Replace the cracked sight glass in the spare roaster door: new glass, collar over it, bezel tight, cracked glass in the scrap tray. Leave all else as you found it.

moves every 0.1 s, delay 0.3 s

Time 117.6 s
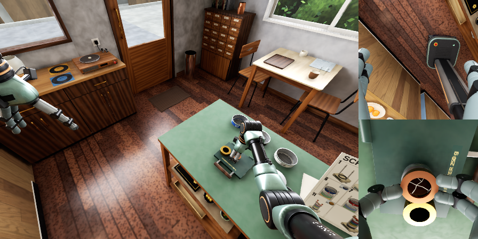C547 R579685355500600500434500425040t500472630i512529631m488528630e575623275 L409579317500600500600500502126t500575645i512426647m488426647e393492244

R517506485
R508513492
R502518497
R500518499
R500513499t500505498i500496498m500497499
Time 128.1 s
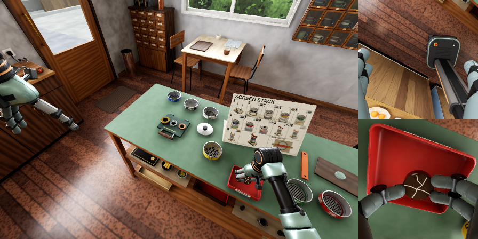C547 R582686323500600501401500513031t500475630i512523630m488522630e585631243 L409579317500600500600500502126t500575645i512426647m488426647e393492244

R501508499t500501500i500498500m500499500
Rt500499500i500501500m500501500
Rt500498500i500502500m500503500
Rt500496500i500504500m500504500
Rt500495500i500505500m500506500
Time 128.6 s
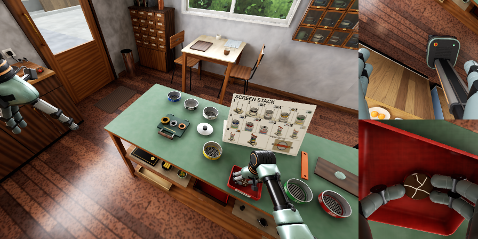C547 R583694324500600500401500513032t500474630i512524631m488522631e582632244 L409579317500600500600500502126t500575645i512426647m488426647e393492244

Rm500506500
Ri500503500
hold
hold
hold
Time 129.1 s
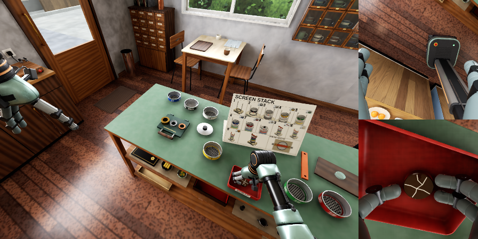C547 R583694324500600500401500513043t500469630i512529631m488529631e582632244 L409579317500600500600500502126t500575645i512426647m488426647e393492244

hold
R500486499t500498500i500502500m500502500
R500472499
R503463499
R507459500501500500500
R514466500504499498500
R522476500508497495500
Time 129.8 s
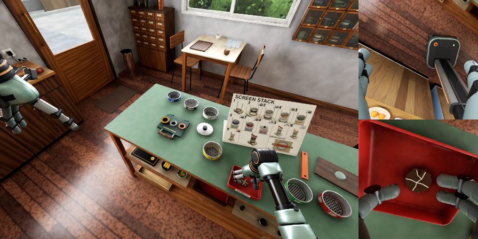C547 R583687324500600500401500513047t500467630i512531631m488532631e586631244 L409579317500600500600500502126t500575645i512426647m488426647e393492244

R533485500511495493500
R541491501513495492500
R544495501514494491500
R545496502514494490500
R547498502511494490500
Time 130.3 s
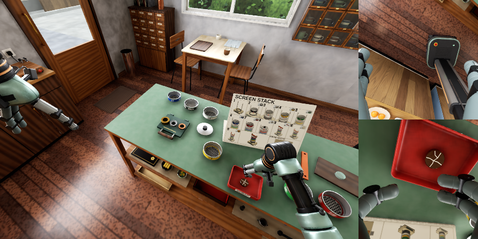C547 R595673325508599514401507508048t500467630i512532631m488532631e603623237 L409579317500600500600500502126t500575645i512426647m488426647e393492244

R549500503507494489500
R549502503505495488500
R546503503505495489500
R536502502504496491500
R526501500503497493500
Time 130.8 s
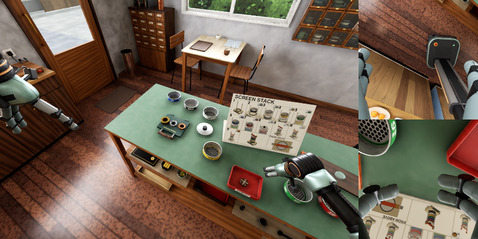C547 R621672327524591534403525500048t500467630i512532631m488532631e621607229 L408579317500600500600500502126t500575645i512426647m488426647e393492245

R513500499
hold
hold
hold
hold
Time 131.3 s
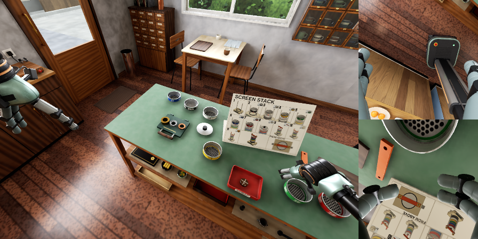C547 R636673328532586540407537497048t500467630i512532631m488532631e625602228 L408579317500600500600500502126t500575645i512426647m488426647e393492245

B500499500
B499493500
B498482500
B497470500
B496459500
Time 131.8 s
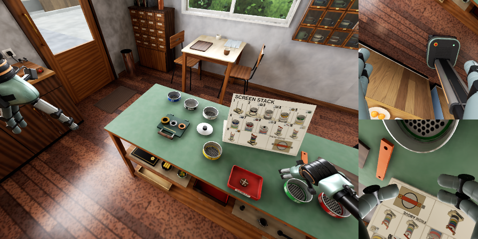C547 R636673328533586540407537497048t500467630i512532631m488532631e626602228 L409580317500600500600500502126t500575645i512426647m488426647e394492244

B495448501
B494441501
B494438500
B494438500
B494438501
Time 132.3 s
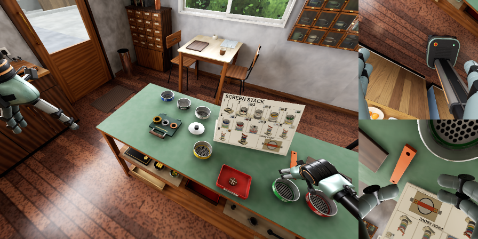C547 R636673328533586540407537497048t500467630i512532631m488532631e625602228 L409579317500600500600500502126t500575645i512426647m488426647e394491244

B494443501
R499499499 B495449500
B496459500
B497470500
B498482500
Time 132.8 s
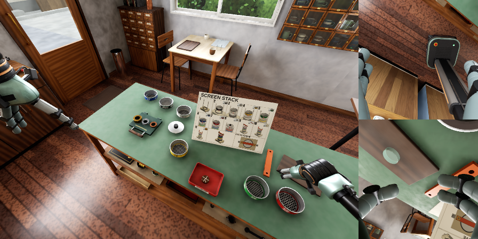C547 R635673328532586540407537497048t500467630i512532631m488532631e626602228 L408579317500600500600500502126t500575645i512426647m488426647e395492244

hold
hold
hold
hold
hold
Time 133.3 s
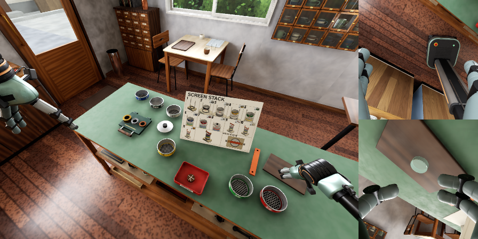C547 R635673329532586540407537497048t500467630i512532631m488532631e623603228 L408579317500600500600500502126t500575645i512426647m488426647e391492245

hold
hold
hold
hold
R501503502497500502500i500499500
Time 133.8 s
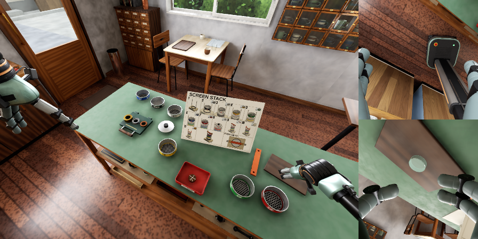C547 R635673328532586540407537497048t500467630i512532631m488532631e624602228 L408579317500600500600500502126t500575645i512426647m488426647e392492244

R505508505493500505500t500503499i500497499m500498499
R508512507490500508500t500502500i500499500m500498500
R509515509488500510500i500499500m500499500
R509517510487500511500i500501500
R509517510487500511500
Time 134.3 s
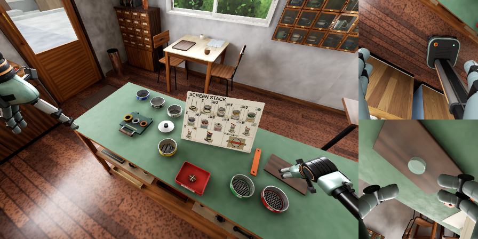C547 R637676330528590534405532494046t500468630i512530630m488531631e622607234 L408579317500600500600500502126t500575645i512426647m488426647e393492245

R508516510487500510500
R507516509487500510500
R506514507489500508500
R504512505492500506500
R502512502496500503500
